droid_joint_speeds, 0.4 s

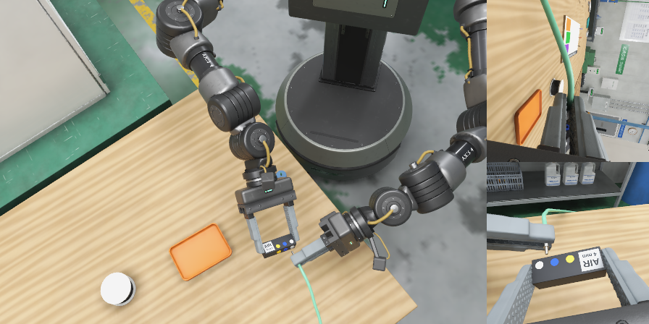R joints 106 16 -103 73 -31 -14 -82, 796 -26 988, 78 44 -45, 60 -74 31, 69. L joints 80 17 -61 61 -30 -3 150, 820 25 981, 67 -71 -21, 3 -25 97, 6. Torso joints 549. Camera 1005 80 1934, -35 -21 -91, -28 95 -12

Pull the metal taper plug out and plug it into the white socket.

[-0.01, 0.00, 0.00, 0.00, 0.01, -0.01, 0.00, 0.46, -0.02, 0.04, -0.06, 0.12, 0.05, -0.04, 0.06, 1.00, 0.004]
